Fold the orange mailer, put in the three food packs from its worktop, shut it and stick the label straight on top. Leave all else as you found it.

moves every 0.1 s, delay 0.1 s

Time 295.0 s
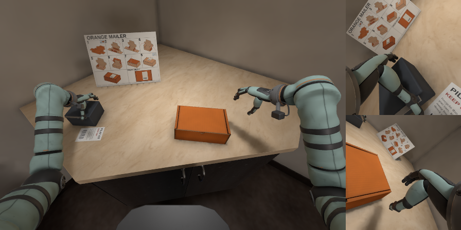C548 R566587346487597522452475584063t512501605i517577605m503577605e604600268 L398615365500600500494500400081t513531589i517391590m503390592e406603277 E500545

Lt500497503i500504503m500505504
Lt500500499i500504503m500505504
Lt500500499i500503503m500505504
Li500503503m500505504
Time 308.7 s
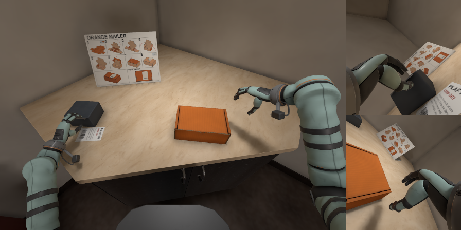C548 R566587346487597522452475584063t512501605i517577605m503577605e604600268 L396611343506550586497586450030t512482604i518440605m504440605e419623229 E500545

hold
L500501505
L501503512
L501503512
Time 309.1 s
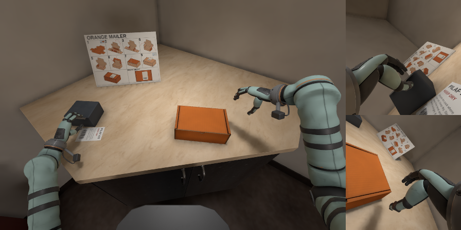C548 R566587346487597522452475584063t512501605i517577605m503577605e604600268 L396612346506550586496586450030t512482604i518440605m504440605e419623232 E500545

L501501510
hold
L500499500
hold
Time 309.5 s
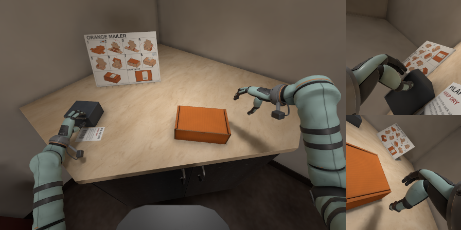C548 R566588346487597522452475584063t512501605i517577605m503577605e604600268 L397612348506550586496586450030t512482604i518440605m504440605e419623234 E500545

hold
Lt500497500i500502500m500503500
Lt500495500i500504500m500505500
Li500504500m500506500
Lt500496500i500504500m500506500
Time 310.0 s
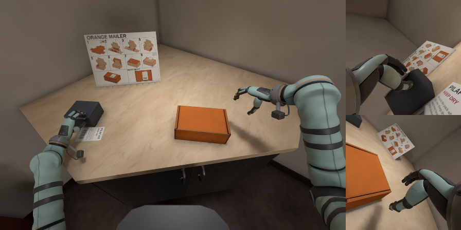C548 R566587346487597522452475584063t512501605i517577605m503577605e604600268 L397612348506550586496586450025t512480604i518441605m504442606e419623234 E500545

Lt500496500i500505500m500506500
Lm500506500
Lt500497500i500505500m500506500
Lt500496500i500505500m500501499
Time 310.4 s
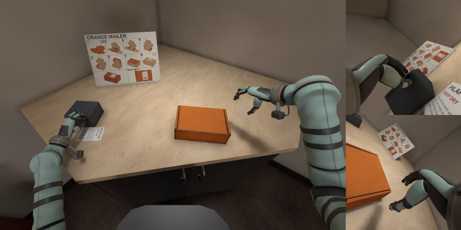C548 R566587346487597522452475584063t512501605i517577605m503577605e604600268 L397612348506550586496586450014t513475604i518447605m504449606e419623234 E500545

Lt500496500i500505500m500500499
Lt500496500i500505500
Lt500496500i500500499
Lt500496500i500500499
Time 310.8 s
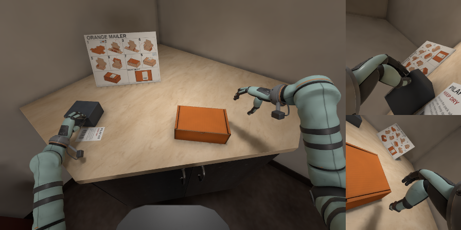C548 R566587346487597522452475584063t512501605i517577605m503577605e604600268 L397612349506550586496586450008t513471604i518451606m504449605e419623234 E500545

Lt500496500
Lt500496500
Lt500496500i499500500
Lt500494498i499505499m500503499
hold
Lt501494498i500506499m500504499
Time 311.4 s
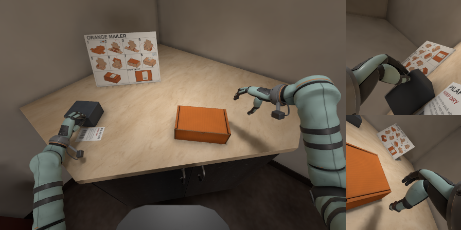C548 R566587346487597522452475584063t512501605i517577605m503577605e604600268 L397612348506550586496586450003t513466605i517450605m504450605e419623234 E500545

Lt501493497i500506498
Lt501492497m500504499
Lt501491496i500506497m500505498
hold
Lt501489496i499507498
L500499499
L500499498t501487495i499508497m500506498
L499498497t502486494i500509496
L499497496
L499497495t502484493i500510496m501507496
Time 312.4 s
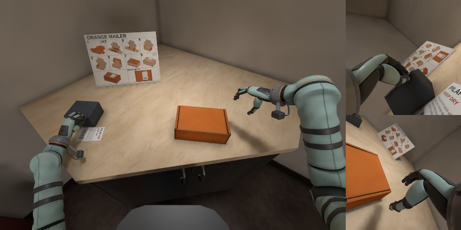C548 R566588346487597522452475584063t512501605i517577605m503577605e604600268 L397612348506550586496586450001t513465604i517452605m503450606e419623234 E500545

hold
Lt502482492i499511496m501508496
L500497495
L500497495t502480491i499512495
hold
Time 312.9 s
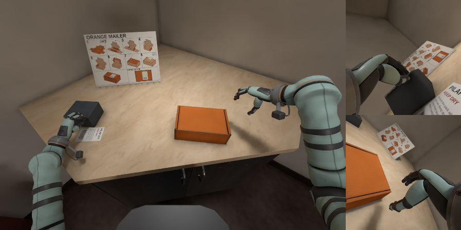C548 R566588345487597522452475584063t512501605i517577605m503577605e605600267 L397612347506550586496586450001t513465604i519452605m504451605e420623233 E500545

Lt502479490i498514494m500509496
Lt502478489
L500496495t503477488i499515493m500510495
hold
L499495496t503475487i499515493m500510495
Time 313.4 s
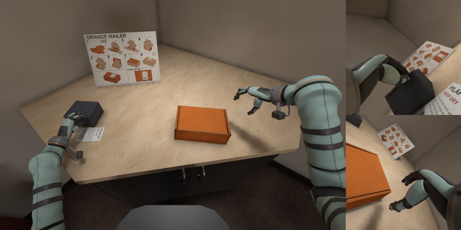C548 R566588345487597522452475584063t512501605i517577605m503577605e605600267 L397612347506550586496586450000t513465604i519453605m504451605e420623232 E500545

L500495496t503473486
L500494495t503472485i496515493
Lt504471484i499515493
L499494496t504469483m501509496
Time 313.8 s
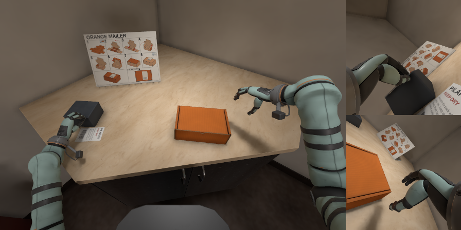C548 R566588345487597522452475584063t512501605i517577605m503577605e605600267 L397612347507550586496586450000t513466604i517455604m503453604e419623232 E500545

Lt505468481i500515492
hold
Lt505466479i501515492m500509495
hold
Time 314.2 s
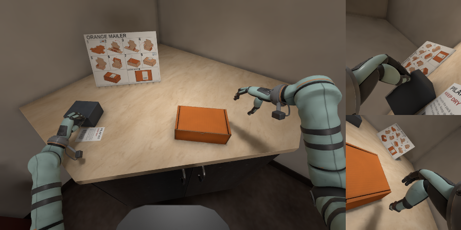C548 R566587345487597522452475584063t512501605i517577605m503577605e605600267 L397611347506550586496586450000t513467605i518456604m504454604e419623232 E500545

Lt504464477
hold
L500494495t504462475i498516491m500509495
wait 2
L499493495
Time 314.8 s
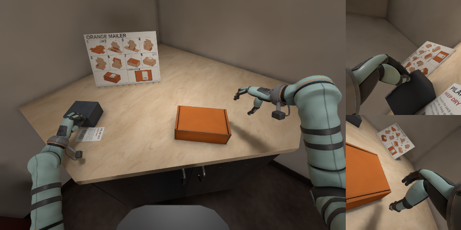C548 R566588345487597522452475584063t512501605i517577605m503577605e605600267 L397611347507550586496586450000t513467605i517456603m503454604e419623232 E500545

L498492495
hold
hold
hold
